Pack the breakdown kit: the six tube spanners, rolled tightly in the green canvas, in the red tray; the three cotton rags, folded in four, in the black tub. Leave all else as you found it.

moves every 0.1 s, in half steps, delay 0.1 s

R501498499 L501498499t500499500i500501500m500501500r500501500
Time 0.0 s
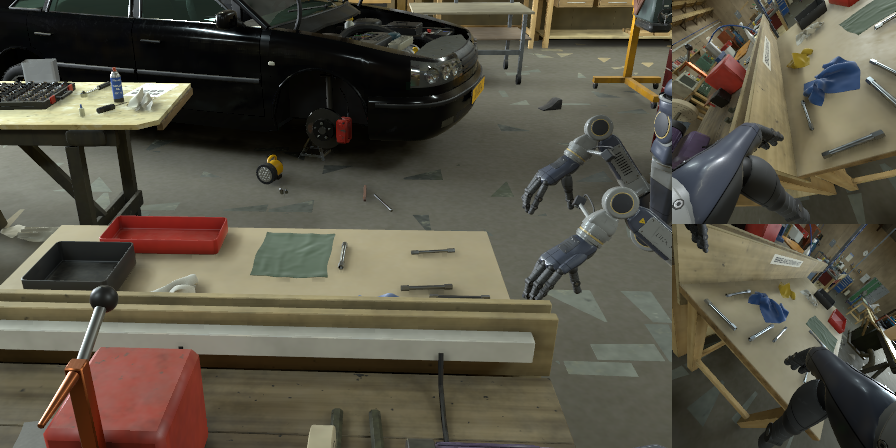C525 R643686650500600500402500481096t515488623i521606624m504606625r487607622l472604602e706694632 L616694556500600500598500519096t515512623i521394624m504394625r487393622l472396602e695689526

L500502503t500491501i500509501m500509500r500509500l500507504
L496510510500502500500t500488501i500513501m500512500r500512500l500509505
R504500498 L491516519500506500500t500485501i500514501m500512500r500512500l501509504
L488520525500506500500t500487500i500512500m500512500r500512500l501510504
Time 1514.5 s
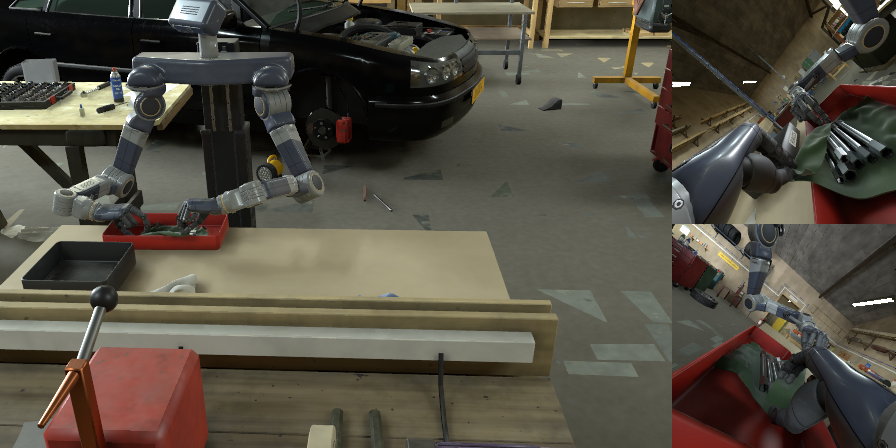C525 R347729712557582497582443495040t515519625i524574626m506575625r490540567l479539559e310715784 L386718690443580482582557495000t516462625i526453624m506456624r490457556l478458551e476712757

hold
hold
hold
hold
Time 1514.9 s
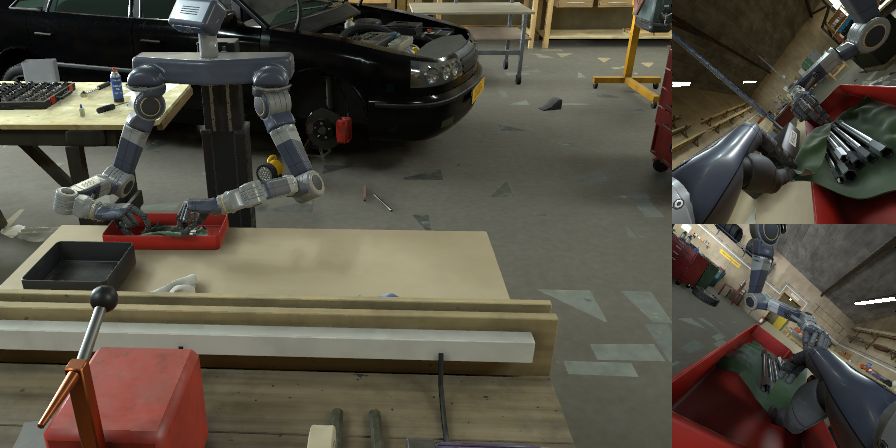C525 R347729712556583497582444495040t515519625i524574626m506575625r490540567l479539559e310715784 L386718690443580482582557495000t516462625i526453624m506456624r490457556l478458551e476712757

hold
hold
hold
hold
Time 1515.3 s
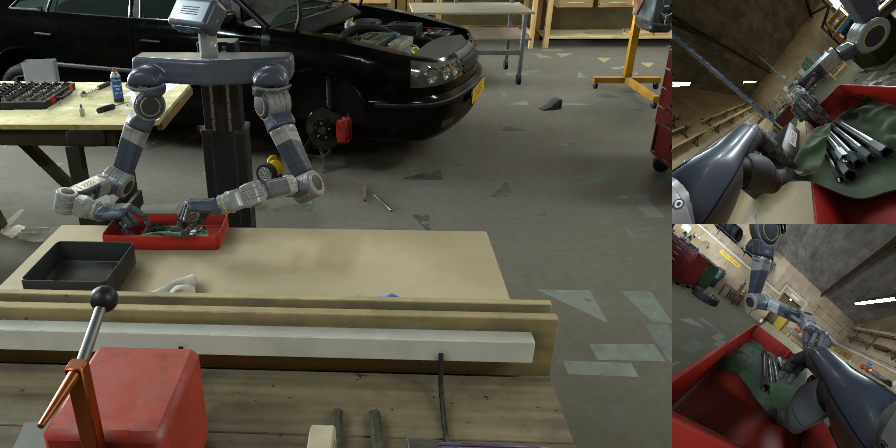C525 R347729712556583497582444495040t515519625i524574626m506575625r490540567l479539559e310715784 L386718690443580482582557495000t516462625i526453624m506456624r490457556l478458551e476712757

hold
hold
hold
hold
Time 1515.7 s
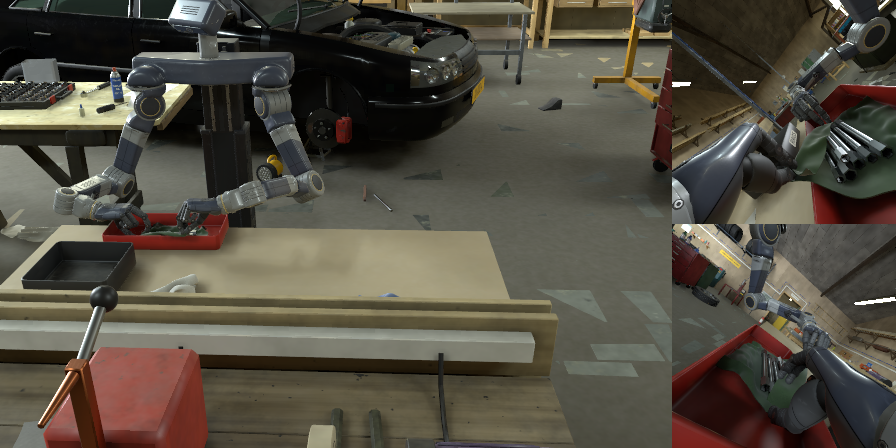C525 R347729712556583497582444495040t515519625i524574626m506575625r490540567l479539559e310715784 L386718690443580482582557495000t516462625i526454624m506456624r490457556l478458551e476712757

hold
hold
hold
hold
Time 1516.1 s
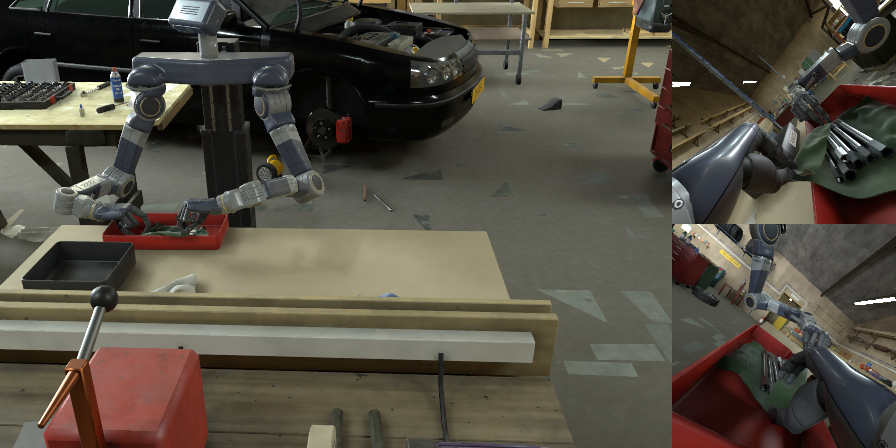C525 R347729712556583497582444495040t515519625i524574626m506575625r490540567l479539559e310715784 L386718690443580482582557495000t516462625i526454624m506456624r490457556l478458551e476712757

hold
hold
hold
hold
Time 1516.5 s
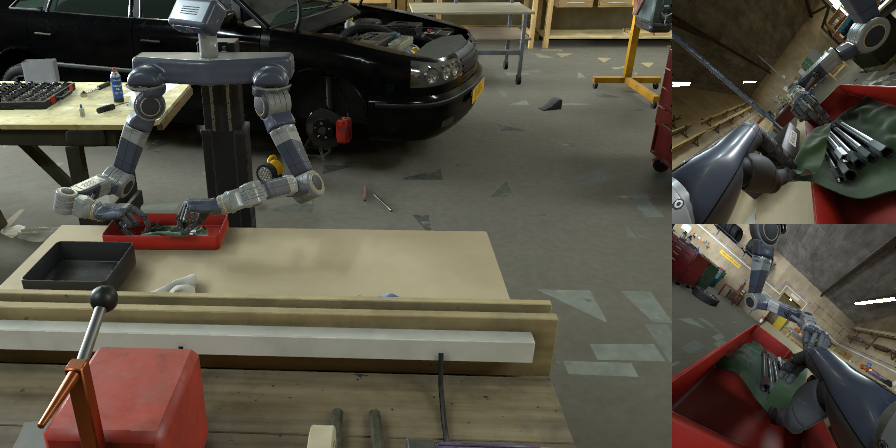C525 R347729712556583497582444495040t515519625i524574626m506575625r490540567l479539559e310715784 L386718690443580482582557495000t516462625i526454624m506456624r490457556l478458551e476712757

hold
hold
hold
hold
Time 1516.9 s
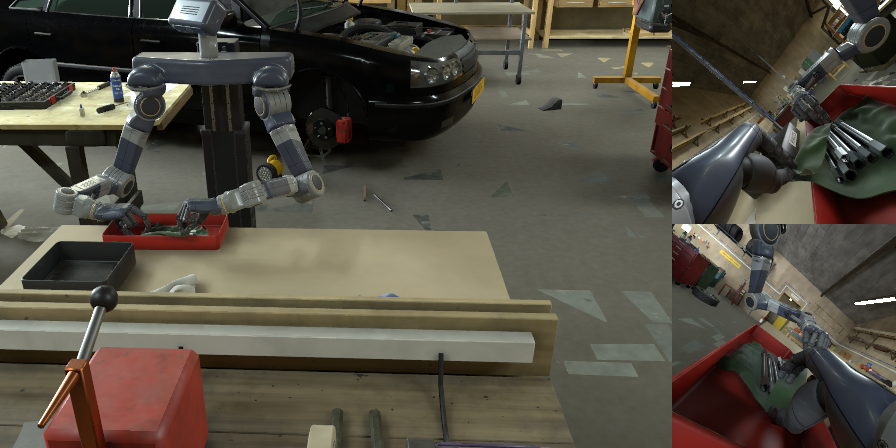C525 R347729712556583497582444495040t515519625i524574626m506575625r490540567l479539559e310715784 L386718690443580482582557495000t516462625i526454624m506456624r490457556l478458551e476712757

hold
hold
hold
hold
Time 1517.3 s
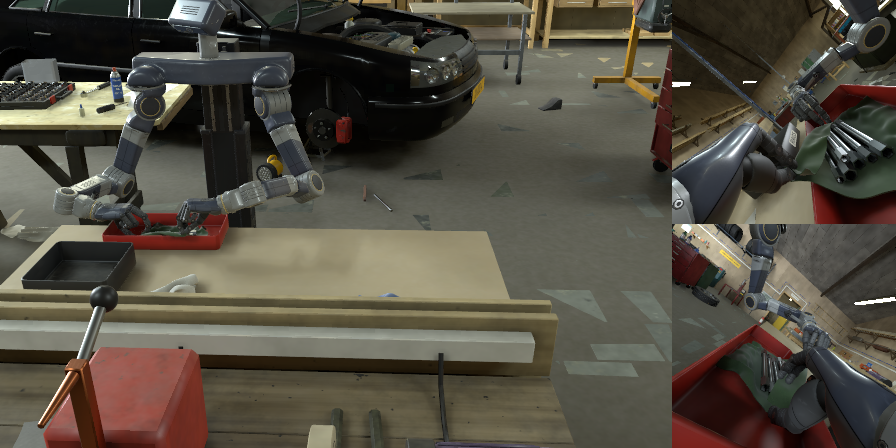C525 R347729712556583497582444495040t515519625i524574626m506575625r490540567l479539559e310715784 L386718690443580482582557495000t516462625i526453624m506456624r490457556l478458551e476712757

hold
hold
hold
hold
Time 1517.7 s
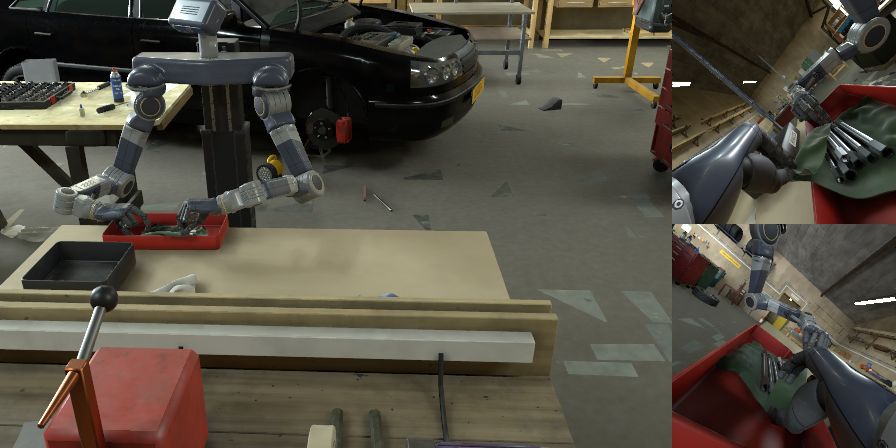C525 R347729712556583497582444495040t515519625i524574626m506575625r490540567l479539559e310715784 L386718690443580482582557495000t516462625i526453624m506456624r490457556l478458551e476712757

hold
hold
hold
hold
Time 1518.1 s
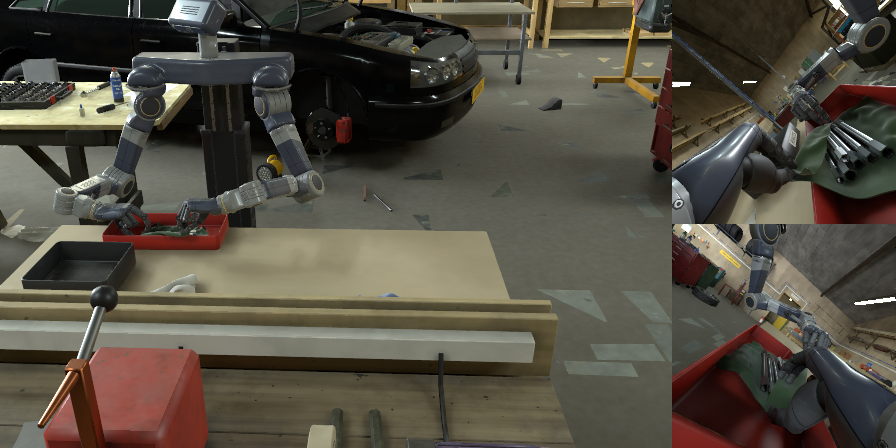C525 R347729712556583497582444495040t515519625i524574626m506575625r490540567l479539559e310715784 L386718690443580482582557495000t516462625i526453624m506456624r490457556l478458551e476712757

hold
hold
hold
hold
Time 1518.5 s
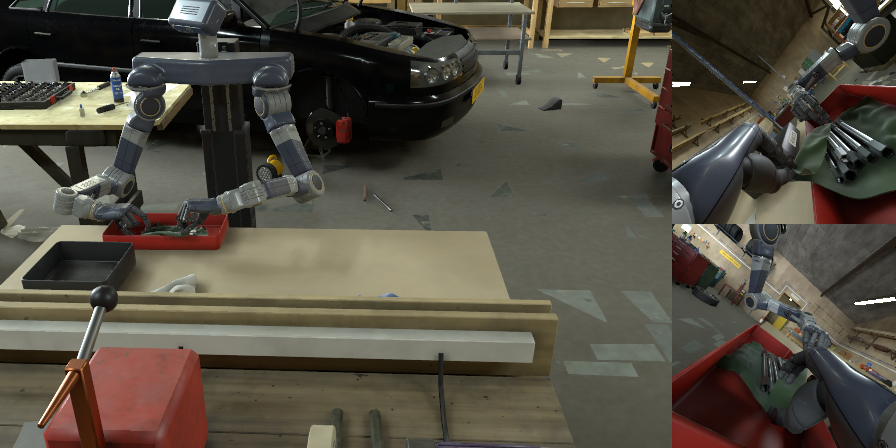C525 R347729712556583497582444495040t515519625i524574626m506575625r490540567l479539559e310715784 L386718690443580482582557495000t516462625i526453624m506456624r490457556l478458551e476712757

hold
hold
hold
hold
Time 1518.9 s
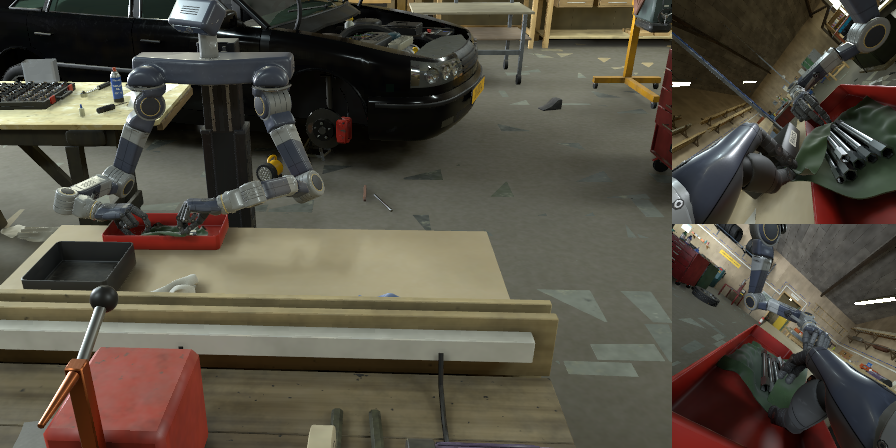C525 R347729712556583497582444495040t515519625i524574626m506575625r490540567l479539559e310715784 L386718690443580482582557495000t516462625i526453624m506456624r490457556l478458551e476712757

hold
R503500503502500504500t500505500i500495500m500495500
R503500503500500508500
R501500501500500511500t500501500i500499500m500499500
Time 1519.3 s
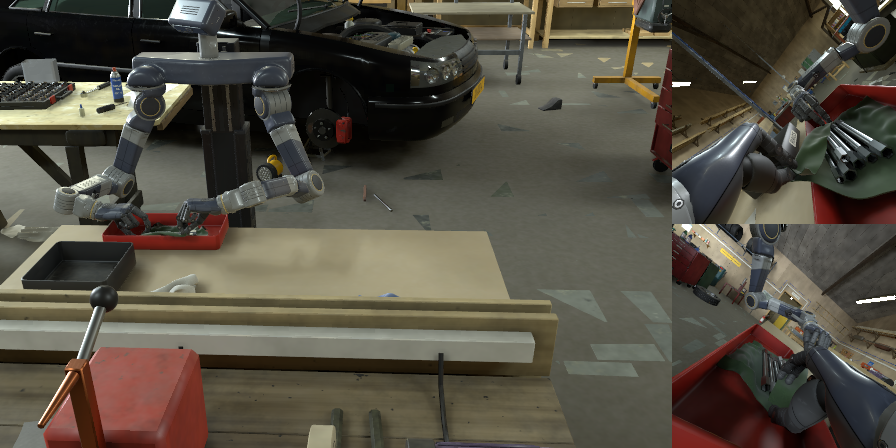C525 R347730712554584497584446495033t515523625i524570626m506571625r490540567l479539559e310715784 L386718690443580482582557495000t516462625i526453624m506456624r490457556l478458551e476712757

R501500501500500511500t500507498i500497499m500498499r500500499
R503500500500500511500t500501500i500499500m500499500e489492498
R501502501501500514500t500501500m501500500
R501502501499500513500t500504500i500498500m500498500r500500499l500500499
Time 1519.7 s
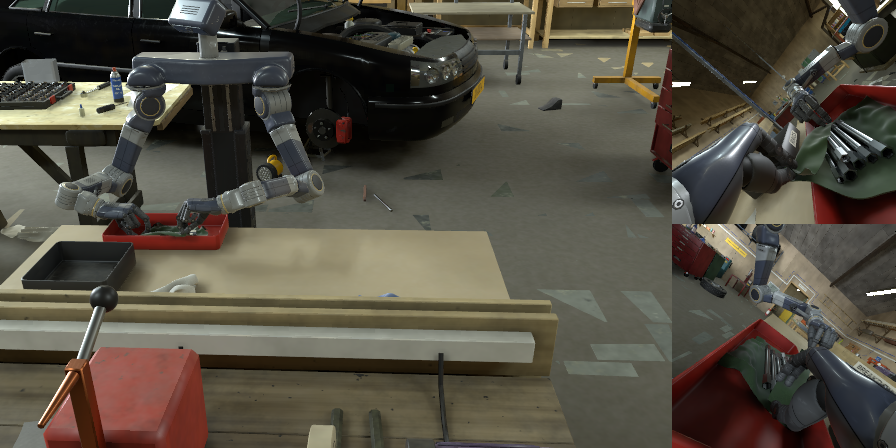C525 R347730712546589498589454494029t515525624i524569625m506570625r490540566l479539559e308714784 L386718690443580482582557495000t516462625i526453624m506456624r490457556l478458551e476712757

R503502503500500511500t500499500i500501500m500499500r500500501l500500501
R503500503500500508500i500501500r500500501l500500501
R501500501500500506500i500501500
hold
